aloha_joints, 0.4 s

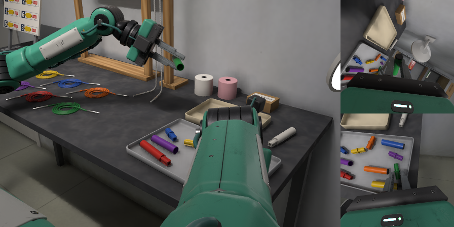R joints 7 94 -17 118 -100 43 16, 539 -468 34, 57 17 -81, 28 -96 -1, 20. L joints 68 4 -54 80 -115 54 -84, 701 -194 175, 36 -82 -45, 36 -33 87, 18. Torso joints 469. Camera 52 -691 435, 70 56 -45, 62 -78 -1
[1.195, 0.071, -0.942, 1.392, -2.008, 0.941, -1.473, 0.16, 0.115, 1.649, -0.297, 2.058, -1.745, 0.754, 0.273, 0.18, 0.469]

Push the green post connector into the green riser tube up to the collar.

[1.195, 0.072, -0.941, 1.392, -2.007, 0.941, -1.474, 0.00, 0.102, 1.625, -0.306, 2.052, -1.782, 0.745, 0.280, 0.18, 0.469]
